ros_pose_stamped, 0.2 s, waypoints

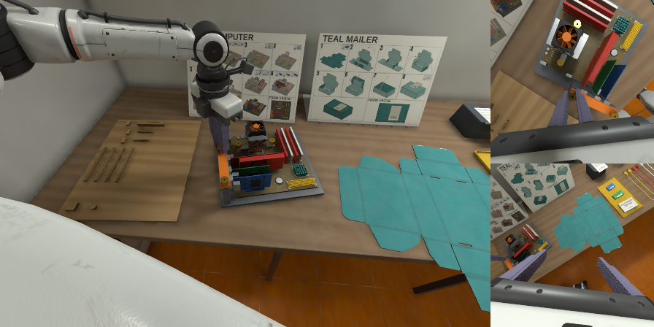R 369 -219 389, 42 3 -91, -34 -92 -19, 128. L 490 254 119, 0 0 -100, -40 -92 -1, 18. Base. Camera 141 31 529, 59 26 -77, 40 -92 0
right_pose: {position: {x: 0.3691, y: -0.2190, z: 0.3891}, orientation: {x: -0.957, y: 0.190, z: -0.210, w: 0.055}}
right_gripper: {position: 0.1280}
left_pose: {position: {x: 0.4895, y: 0.2541, z: 0.1188}, orientation: {x: -0.979, y: 0.205, z: -0.002, w: 0.003}}
left_gripper: {position: 0.0177}
base: {forward: 0.0000, left: 0.0000, turn_left: 0.000}

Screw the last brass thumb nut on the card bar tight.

right_pose: {position: {x: 0.3688, y: -0.2189, z: 0.3892}, orientation: {x: -0.957, y: 0.190, z: -0.210, w: 0.055}}
left_pose: {position: {x: 0.4891, y: 0.2551, z: 0.1188}, orientation: {x: -0.900, y: 0.435, z: -0.002, w: 0.002}}
left_gripper: {position: 0.0120}
base: {forward: 0.0002, left: 0.0000, turn_left: 0.000}
